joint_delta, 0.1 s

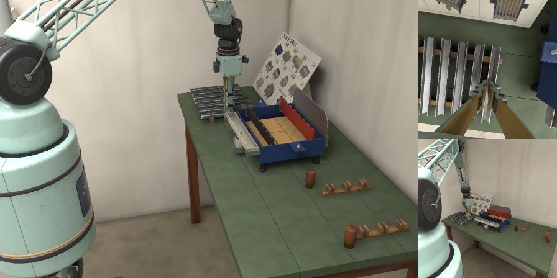R joints -42 60 89 0 31 41, 671 582 46, 0 0 -100, 4 -100 0, 5. Torso joints 227. Base. Camera 338 -987 795, 13 86 -49, 99 -17 -3

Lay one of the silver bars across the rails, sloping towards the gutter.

R500499500502500498495 B500500500
